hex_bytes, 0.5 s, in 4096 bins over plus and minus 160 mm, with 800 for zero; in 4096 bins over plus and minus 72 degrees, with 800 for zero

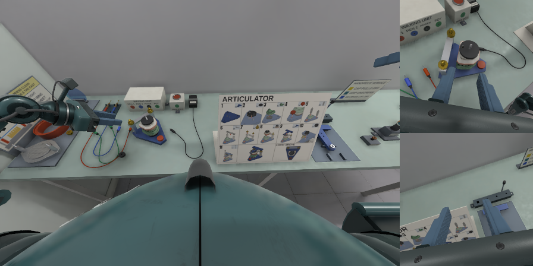R 476 150 336, 5 65 76, 100 1 -7, 52. L -308 348 335, 49 70 52, 73 -1 -68, 36. Base. Head 0 52. Camera 536, 0 79 62, 100 0 0

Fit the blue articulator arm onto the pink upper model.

800800800800800800863800800800800800800AB57DA776800800800
